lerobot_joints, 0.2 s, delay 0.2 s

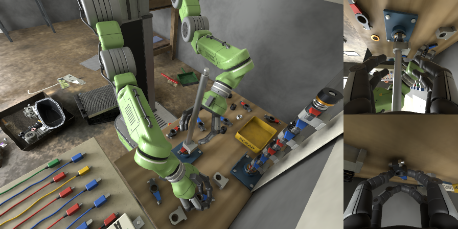R joints 17 20 13 52 52 -67 -129, 688 -263 747, 59 31 -74, -46 89 0, 22, tips 18 -19 145, 18 19 145, -18 5 140, -18 -5 140. L joints -25 11 35 53 64 -93 -123, 542 -174 855, 7 -67 -74, 100 9 1, 61, tips 18 38 147, 18 -39 147, -18 -36 147, -18 36 146. Torso joints 696. Base. Camera 693 -448 1285, -46 48 -75, 68 73 5
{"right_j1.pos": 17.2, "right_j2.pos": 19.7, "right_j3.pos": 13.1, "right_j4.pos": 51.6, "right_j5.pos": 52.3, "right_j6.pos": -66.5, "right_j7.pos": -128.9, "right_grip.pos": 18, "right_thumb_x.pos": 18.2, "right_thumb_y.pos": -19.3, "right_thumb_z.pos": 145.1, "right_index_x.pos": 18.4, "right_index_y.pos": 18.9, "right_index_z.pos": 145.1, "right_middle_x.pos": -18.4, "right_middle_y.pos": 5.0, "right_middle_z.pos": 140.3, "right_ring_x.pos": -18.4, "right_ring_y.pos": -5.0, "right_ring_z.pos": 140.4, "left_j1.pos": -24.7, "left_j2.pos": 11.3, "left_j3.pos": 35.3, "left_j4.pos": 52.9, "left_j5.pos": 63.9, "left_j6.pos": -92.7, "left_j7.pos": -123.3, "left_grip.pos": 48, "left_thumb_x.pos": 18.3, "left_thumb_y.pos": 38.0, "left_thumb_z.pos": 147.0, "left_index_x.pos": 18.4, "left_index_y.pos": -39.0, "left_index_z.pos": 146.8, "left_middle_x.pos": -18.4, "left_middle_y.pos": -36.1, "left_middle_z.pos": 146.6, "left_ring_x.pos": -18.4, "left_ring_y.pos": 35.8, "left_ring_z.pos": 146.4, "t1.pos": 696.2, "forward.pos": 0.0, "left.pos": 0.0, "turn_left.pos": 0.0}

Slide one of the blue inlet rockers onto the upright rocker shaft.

{"right_j1.pos": 16.9, "right_j2.pos": 15.1, "right_j3.pos": 17.8, "right_j4.pos": 57.1, "right_j5.pos": 50.4, "right_j6.pos": -70.6, "right_j7.pos": -121.1, "right_grip.pos": 6, "right_thumb_x.pos": 18.3, "right_thumb_y.pos": 2.7, "right_thumb_z.pos": 136.8, "right_index_x.pos": 18.4, "right_index_y.pos": -12.4, "right_index_z.pos": 130.8, "right_middle_x.pos": -18.4, "right_middle_y.pos": -10.7, "right_middle_z.pos": 132.5, "right_ring_x.pos": -18.4, "right_ring_y.pos": 11.2, "right_ring_z.pos": 132.5, "left_j1.pos": -19.0, "left_j2.pos": -12.4, "left_j3.pos": 46.2, "left_j4.pos": 73.3, "left_j5.pos": 53.5, "left_j6.pos": -88.9, "left_j7.pos": -104.8, "left_grip.pos": 49, "left_thumb_x.pos": 18.3, "left_thumb_y.pos": 38.8, "left_thumb_z.pos": 147.0, "left_index_x.pos": 18.4, "left_index_y.pos": -39.2, "left_index_z.pos": 146.8, "left_middle_x.pos": -18.4, "left_middle_y.pos": -38.8, "left_middle_z.pos": 146.5, "left_ring_x.pos": -18.4, "left_ring_y.pos": 38.5, "left_ring_z.pos": 146.5, "t1.pos": 696.2, "forward.pos": 0.1, "left.pos": 0.1, "turn_left.pos": 0.0}
